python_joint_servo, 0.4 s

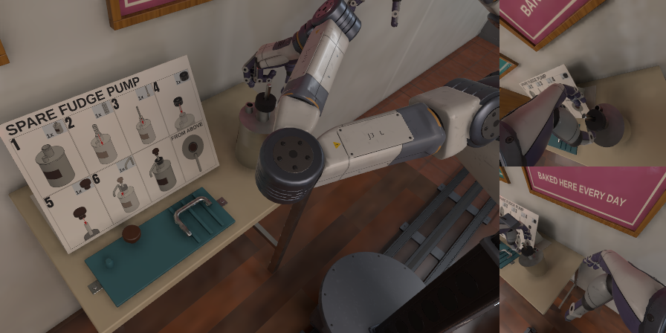R joints 83 9 -59 95 77 -79 54, 476 149 356, -33 32 -89, 80 60 -8, 96, tips 15 -12 123, 21 106 124, 4 106 125, -13 107 122, -28 104 102. L joints -22 80 36 136 55 -105 84, 386 447 249, -1 0 -100, -60 -80 0, 61, tips 15 -9 124, 24 -85 125, 6 -85 125, -10 -40 66, -22 -39 59. Torso joints 707. Base. Camera -247 801 796, 57 -31 -76, -34 -93 13
right.servo_j([1.440, 0.157, -1.037, 1.652, 1.339, -1.387, 0.947])
right.gripper.move(0.096)
right.move_thumb(0.015, -0.012, 0.123)
right.move_index(0.021, 0.106, 0.124)
right.move_middle(0.004, 0.106, 0.125)
right.move_ring(-0.013, 0.107, 0.122)
right.move_little(-0.028, 0.104, 0.102)
left.servo_j([-0.388, 1.397, 0.622, 2.370, 0.956, -1.834, 1.459])
left.gripper.move(0.061)
left.move_thumb(0.015, -0.009, 0.124)
left.move_index(0.024, -0.085, 0.125)
left.move_middle(0.006, -0.085, 0.125)
left.move_ring(-0.010, -0.040, 0.066)
left.move_little(-0.022, -0.039, 0.059)
torso.move(0.707)
base.move(0.000, 0.000, 0.000)

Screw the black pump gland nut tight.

right.servo_j([1.439, 0.157, -1.038, 1.653, 1.337, -1.386, 0.947])
left.servo_j([-0.479, 1.348, 0.551, 2.382, 0.818, -1.743, 1.494])
left.gripper.move(0.062)
left.move_thumb(0.015, -0.008, 0.124)
left.move_middle(0.006, -0.086, 0.125)
